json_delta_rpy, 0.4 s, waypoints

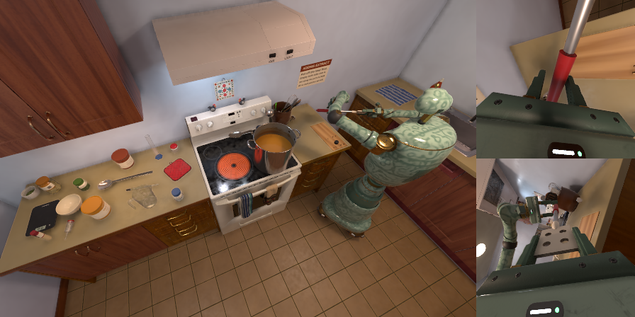R 472 -81 189, 47 88 -1, 49 -27 -83, 63. L 600 154 188, 43 -7 -90, -81 41 -42, 40. Base. Camera -396 1307 1234, 59 -19 -79, -34 -94 -3

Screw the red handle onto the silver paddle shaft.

{"right": {"position": {"x": -0.2, "y": 0.1, "z": 1.1}, "rotation": {"roll": -33.4, "pitch": -46.4, "yaw": 15.1}, "grip": 0.48}, "left": {"position": {"x": -0.2, "y": -0.1, "z": 0.0}}}
